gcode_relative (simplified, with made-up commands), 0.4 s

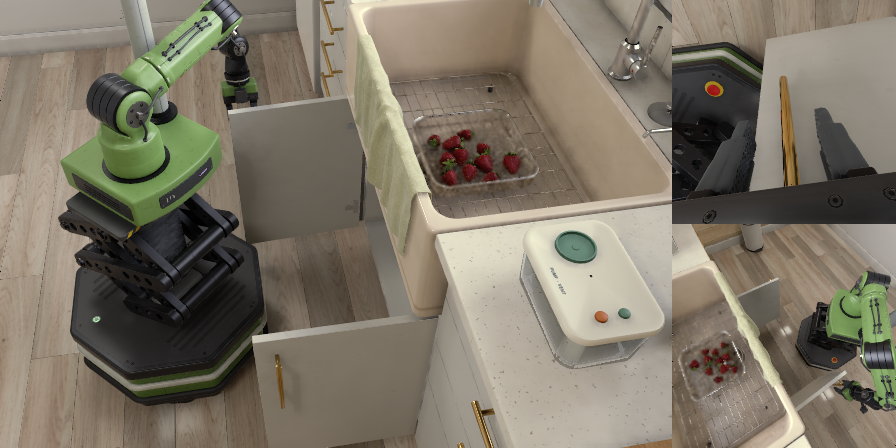R -31 410 550, 19 -17 -97, 66 76 0, 56. Camera 1032 -670 1779, -38 55 -74, 82 57 1

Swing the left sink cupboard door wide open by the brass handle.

G91 G1 X-3.7 Y3.1 Z18.0 A0.4 B0.0 C0.5 S55.8
